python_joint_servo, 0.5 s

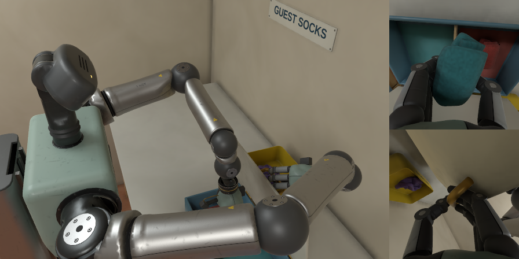R joints 107 27 -119 68 -39 70 -9, 608 -57 300, -33 72 -61, -88 0 47, 2, tips 0 -11 145, 23 -3 143, 0 8 146, -23 7 146. L joints 102 7 -106 101 -69 6 95, 466 -50 154, 5 -8 -100, 1 100 -8, 22, tips 0 25 145, 23 -14 147, 0 -14 147, -23 -13 147. Torso joints 759. Base. Camera 135 -660 1017, 27 77 -58, 94 -34 -1
right.servo_j([1.876, 0.469, -2.085, 1.184, -0.680, 1.214, -0.161])
right.gripper.move(0.002)
right.move_thumb(0.000, -0.011, 0.145)
right.move_index(0.023, -0.003, 0.143)
right.move_middle(0.000, 0.008, 0.146)
right.move_ring(-0.023, 0.007, 0.146)
left.servo_j([1.789, 0.118, -1.854, 1.771, -1.199, 0.101, 1.652])
left.gripper.move(0.022)
left.move_thumb(0.000, 0.025, 0.145)
left.move_index(0.023, -0.014, 0.147)
left.move_middle(0.000, -0.014, 0.147)
left.move_ring(-0.023, -0.013, 0.147)
torso.move(0.759)
base.move(0.000, 0.000, 0.000)

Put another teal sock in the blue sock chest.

right.servo_j([1.882, 0.470, -2.088, 1.188, -0.681, 1.211, -0.162])
right.gripper.move(0.000)
right.move_thumb(0.000, 0.004, 0.136)
right.move_middle(0.000, 0.007, 0.146)
right.move_ring(-0.023, 0.006, 0.147)
left.servo_j([1.727, -0.142, -1.860, 1.491, -1.158, 0.113, 1.652])
left.gripper.move(0.019)
left.move_thumb(0.000, 0.024, 0.145)
left.move_index(0.023, -0.013, 0.146)
left.move_middle(0.000, -0.014, 0.146)
torso.move(0.760)
